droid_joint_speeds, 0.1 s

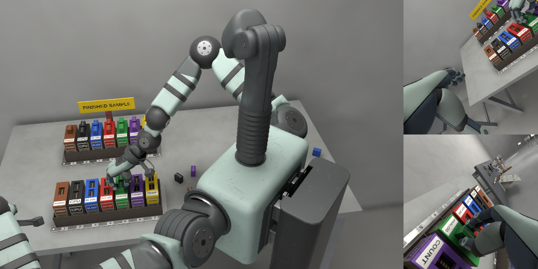R joints 122 6 49 112 26 16 -32, 453 53 952, 3 1 -100, 73 68 3, 9, tips 10 26 104, 19 47 104, 6 48 104, -8 37 47. L joints 156 79 42 106 65 -17 -89, 451 379 1074, 1 0 -100, -87 50 -1, 81, tips 13 27 93, 18 -105 93, 4 -106 95, -11 -106 91. Torso joints 755. Base. Camera -253 590 1873, 45 -62 -64, -81 -59 0

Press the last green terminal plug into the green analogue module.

[0.19, 0.05, 0.08, 0.11, 0.08, -0.10, 0.10, 1.00, -0.057, -0.186, 0.189, 0.016, 0.109, 0.076, 0.009, 0.090, 0.081, 0.000, 0.000, 0.000, 0.02, 0.02, 0.01, 0.03, 0.03, 0.01, 0.01, 0.00, 0.000, 0.000, 0.000, 0.000, 0.000, 0.000, 0.000, 0.000, 0.000, 0.000, 0.000, 0.000, -0.001, 0.000, 0.000, 0.00]
